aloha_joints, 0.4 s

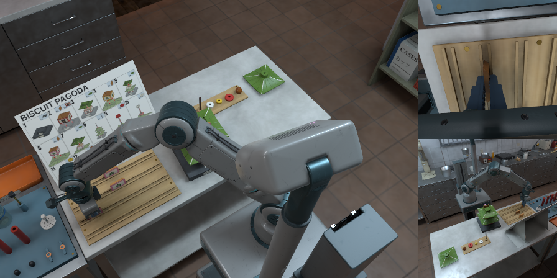R joints -36 48 27 84 -25 54 159, 417 471 34, 0 0 -100, 100 1 0, 7. Torso joints 483. Base. Camera -240 425 1195, 49 -30 -82, -53 -85 -1
[-0.623, 0.833, 0.473, 1.471, -0.432, 0.940, 2.777, 0.06, 0.483, 0.000, 0.000, 0.000]

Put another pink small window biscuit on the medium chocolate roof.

[-0.539, 0.753, 0.584, 1.473, -0.451, 1.050, 2.545, 0.07, 0.484, 0.000, 0.000, 0.000]
